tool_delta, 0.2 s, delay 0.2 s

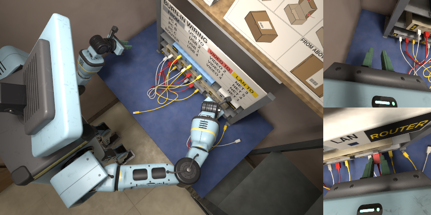R 300 1029 307, 39 87 32, 64 0 -77, 19. L -189 981 660, 54 70 47, 65 1 -76, 24. Base. Camera 1166, 0 96 28, 100 0 0

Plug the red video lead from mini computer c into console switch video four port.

R509499504500500500481 L500500500
